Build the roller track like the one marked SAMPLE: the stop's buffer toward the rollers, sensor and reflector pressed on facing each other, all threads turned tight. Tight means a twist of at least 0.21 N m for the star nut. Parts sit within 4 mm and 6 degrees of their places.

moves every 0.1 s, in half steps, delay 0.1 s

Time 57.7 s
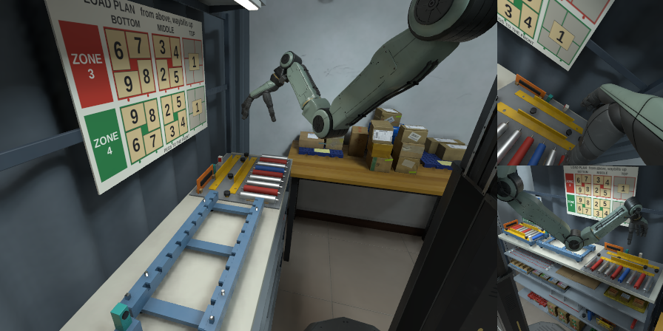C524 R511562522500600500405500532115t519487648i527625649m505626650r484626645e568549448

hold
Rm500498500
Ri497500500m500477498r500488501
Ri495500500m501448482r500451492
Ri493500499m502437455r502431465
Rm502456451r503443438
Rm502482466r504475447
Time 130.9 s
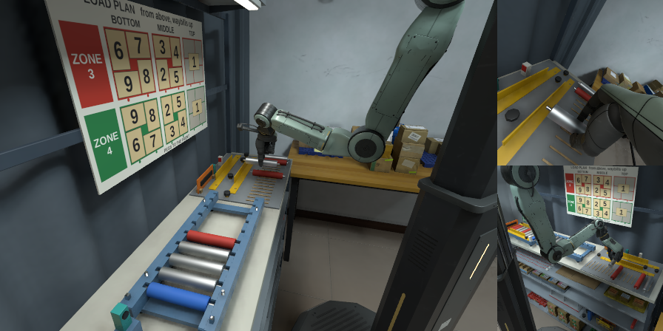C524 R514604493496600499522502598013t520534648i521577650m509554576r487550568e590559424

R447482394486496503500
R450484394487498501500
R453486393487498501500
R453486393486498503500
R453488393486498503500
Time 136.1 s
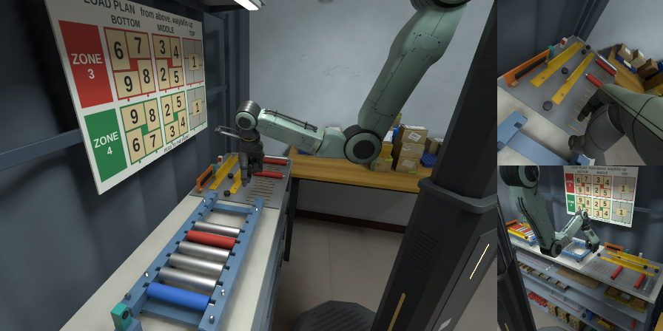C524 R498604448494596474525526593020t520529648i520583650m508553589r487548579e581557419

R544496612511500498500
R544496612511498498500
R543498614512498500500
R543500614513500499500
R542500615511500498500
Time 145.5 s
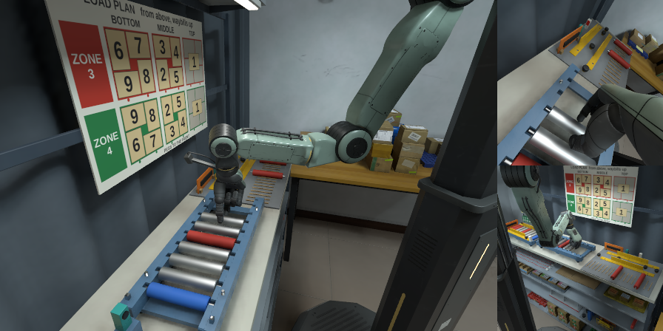C524 R480612407490594467525535590019t519529649i521582650m508554576r486551567e568552409

R528474578504498498500m500498509r501497508
R539488604506498499500t500501500m500498509r501498508
R543494617507500497500m500500507r500499506
R543496617508500498500r500500504
R545498615511498498500
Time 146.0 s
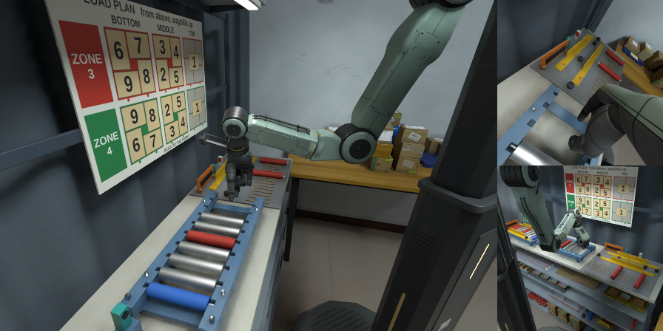C524 R489605429492595470525531592019t519529649i520583650m508551586r487548577e575556415

R547498612514498497500m499501502r500500501
R547498612514500497500r500500501
R547500614516500498500m500500501
R549502615518500498500
R551508612519500496500
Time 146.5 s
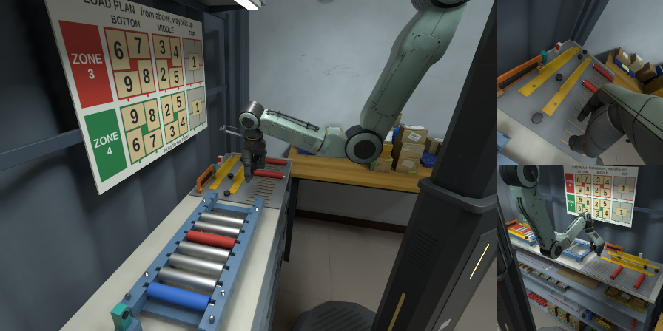C524 R502605461494598480525521595019t519529649i520583650m508553589r486548580e584558421

R551514609520500494500
R553520606520500494500
R550528599520500494500
R544534590519500496500
R534532570514500497500
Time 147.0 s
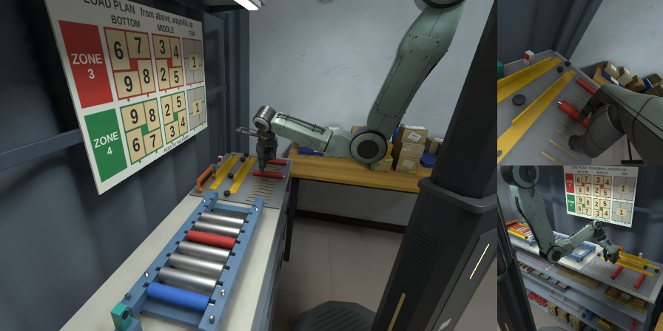C524 R517609491499600496525504597019t519529649i520583650m508552589r486548580e591559424

R523526549511500498500
R511516524
hold
hold
hold
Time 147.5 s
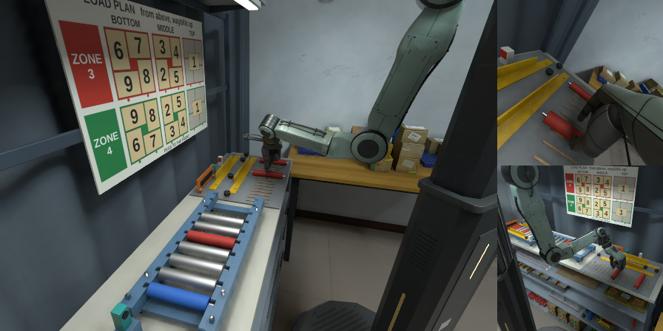C524 R523615502501600503525497597019t519529649i520583650m508552589r486548580e592559425

hold
R499512502500502500500
R499522502
R499528502
R500530500
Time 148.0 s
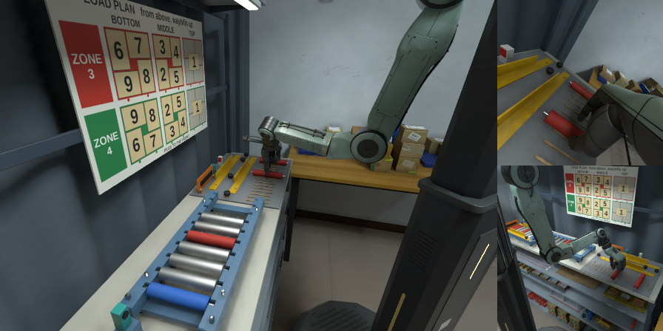C524 R523617502501600504526496597019t519529649i520583650m508552589r486548580e592559425

R500524500
R500516500
R500508500
hold
hold
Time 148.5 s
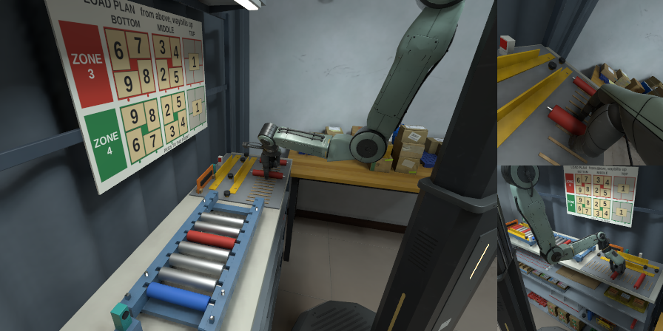C524 R523623502501600504526496597019t519529649i520583650m508552589r486548580e592559425

Rt500502500i500497500
Rt500505500i500494500
Rt500508500i500494500
Rt500505500i501494500
Rt501503499i501495499
Rt501508498i502489497m500500497r500500497
